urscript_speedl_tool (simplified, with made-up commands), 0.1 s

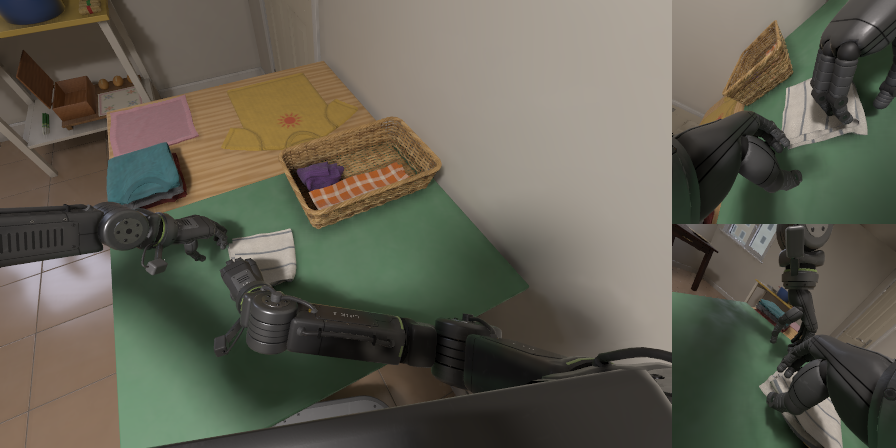R -204 575 248, -29 93 24, -51 -36 78, 28, tips 12 19 104, 18 59 105, 3 60 105, -10 60 102, -23 61 92. L -270 574 329, 0 100 -2, -72 -1 -70, 34, tips 12 -16 104, 17 -63 105, 3 -62 105, -11 -63 102, -24 -65 92. Base. Head -8 55. Camera 1412, 0 82 57, 100 0 0

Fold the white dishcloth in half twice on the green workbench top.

right: speedl(in_tool([0.003, 0.008, 0.009, 0.10, -0.02, -0.01]), a=5)
right: rq_move(166)
right: set_thumb([0.000, 0.000, 0.000])
right: set_index([0.000, 0.000, 0.000])
right: set_middle([0.000, 0.000, 0.000])
right: set_ring([0.000, 0.000, 0.000])
right: set_little([0.000, 0.000, 0.000])
left: speedl(in_tool([0.012, -0.001, 0.007, -0.07, -0.09, 0.96]), a=5)
left: rq_move(149)
left: set_thumb([0.000, 0.000, 0.000])
left: set_index([0.000, 0.000, 0.000])
left: set_middle([0.000, 0.000, 0.000])
left: set_ring([0.000, 0.000, 0.000])
left: set_little([0.000, 0.000, 0.000])
set_base([0.000, 0.000, 0.00])
set_head([0.00, 0.00])
